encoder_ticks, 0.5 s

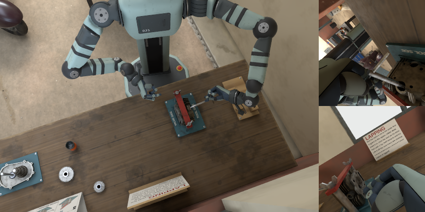R joints 49 45 58 131 -66 25 -70, 378 -15 100, 28 94 -17, 96 -29 -1, 0, tips 17 37 67, 15 40 104, 5 37 62, -8 34 55. L joints 110 50 40 85 25 -79 118, 446 196 140, 18 -94 -28, 94 9 33, 0, tips 12 -52 97, 18 -35 103, 4 -24 94, -9 -37 47. Torso joints 770. Base. Camera 834 -45 1335, -31 2 -95, 13 99 -2
2603,2560,2713,3538,1293,2332,1253,0,17,37,67,15,40,104,5,37,62,-8,34,55,3301,2617,2504,3011,2338,1147,3385,0,12,-52,97,18,-35,103,4,-24,94,-9,-37,47,770,0,0,2048

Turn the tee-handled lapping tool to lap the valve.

2601,2558,2714,3540,1290,2333,1246,0,18,37,68,15,40,104,5,37,62,-8,34,55,3524,2664,2327,3250,2320,1482,3074,0,19,-71,82,14,-21,94,3,-23,94,-9,-36,47,770,0,0,2048
